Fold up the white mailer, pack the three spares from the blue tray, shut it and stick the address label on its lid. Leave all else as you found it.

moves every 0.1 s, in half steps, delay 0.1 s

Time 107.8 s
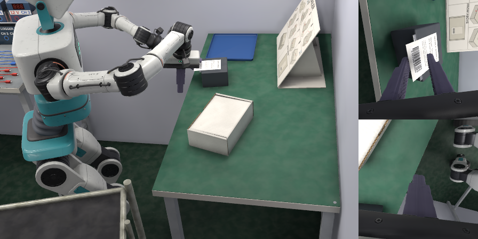C538 R470750610486598514401486497000e441685537 L488761672581559495559419496035e390726736

L500490500
L498496499
hold
hold
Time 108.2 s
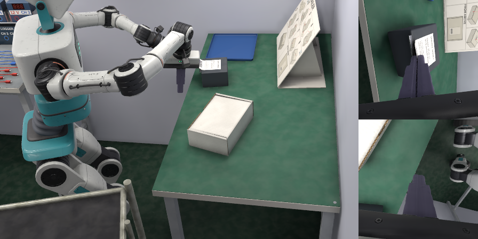C538 R470750610486598514401486497000e441685537 L489759672581559495559419496000e391725736

hold
L498476499
L500450500
L500428500
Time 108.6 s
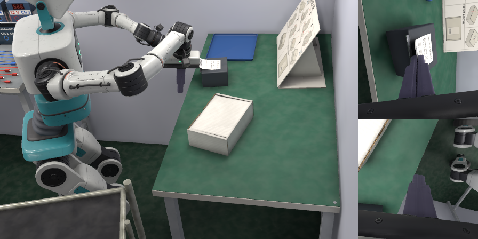C538 R470750610486598514401486497000e441685537 L489757672581559495559419496000e391724736

L498420496499500502500
L480420478499498509500
L459430456501496517500e544446471
L434452428501494529500e560442448
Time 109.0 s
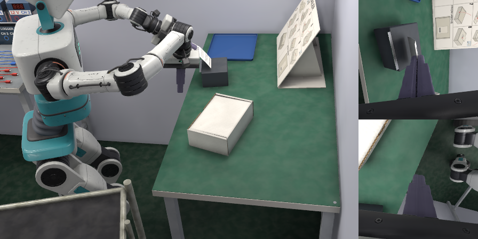C538 R470750610486598513401486497000e441685537 L487741670579561495561421497000e395716736

L416474408501492536500e570450421
L408486401501490540500e570456402
Re500498500 L413488406502490539500e556438410
L444492442501494524500e530452443
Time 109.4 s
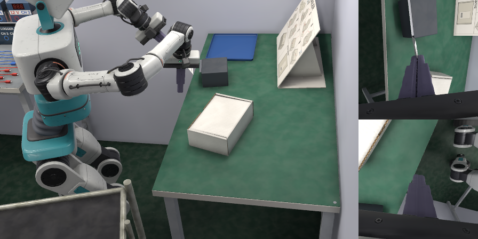C538 R470750610486598513401486497000e441685537 L468733649559581500581441501000e409705720

Le508482484
L500502500
hold
hold
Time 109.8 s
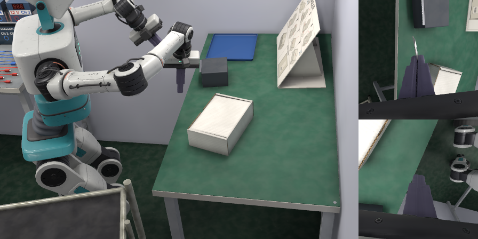C538 R470750610486598513401486497000e441685537 L463732645553585502585447502000e413699713

hold
hold
L503500499
hold
